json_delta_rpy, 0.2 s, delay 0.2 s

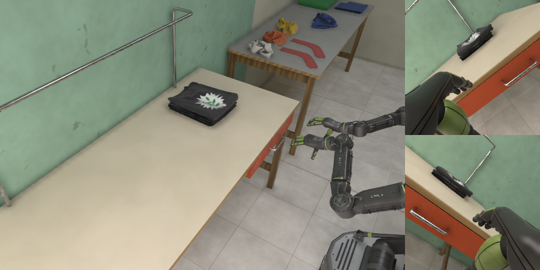R 553 -214 824, 58 0 -82, 82 1 58, 96, tips 15 -12 123, 21 106 124, 4 106 125, -13 107 121, -28 104 102. L 550 20 866, 34 -3 -94, -94 8 -34, 96, tips 15 12 123, 21 -104 125, 4 -107 125, -13 -107 121, -28 -104 102. Base. Camera 318 1361 1968, 41 -66 -63, -84 -55 3

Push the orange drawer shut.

{"right": {"position": {"x": -0.4, "y": 0.4, "z": -0.2}}}
